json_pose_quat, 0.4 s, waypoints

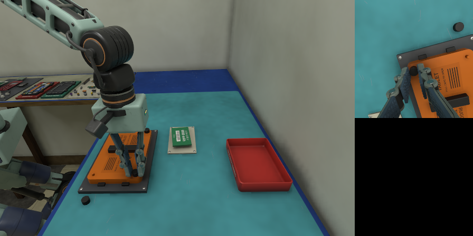R 458 -374 51, 1 -1 -100, -92 40 -1, 17. Base. Camera 435 -749 400, 30 80 -52, 93 -38 -4
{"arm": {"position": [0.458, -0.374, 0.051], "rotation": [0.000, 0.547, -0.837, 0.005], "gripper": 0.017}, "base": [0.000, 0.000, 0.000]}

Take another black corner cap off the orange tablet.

{"arm": {"position": [0.458, -0.374, 0.074], "gripper": 0.006}}
